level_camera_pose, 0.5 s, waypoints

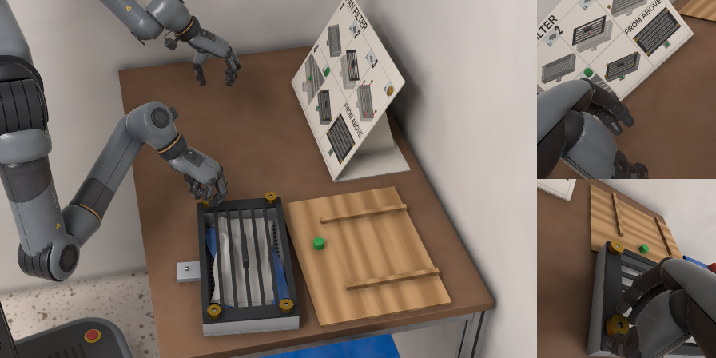R -147 1231 1347, 0 100 0, 95 0 -32, 23, tips 17 25 124, 25 67 125, 6 62 124, -14 42 56. L -138 1152 1681, -2 100 1, -99 -2 -11, 46, tips 17 -16 124, 26 -78 125, 6 -78 125, -15 -78 121. Base. Camera 1307, -1 66 75, 100 1 0
R463808587500600500595500468023t500500500i500500500m500500500r500500500 L465788670498600501401498489046t500500500i500500500m500500500r500500500 B500500500

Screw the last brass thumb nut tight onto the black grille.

R463808587499600501569500573034t500496500i501505500m500510501r500498509 L466788670498600501401498489046t500501500m500499499 B500500499
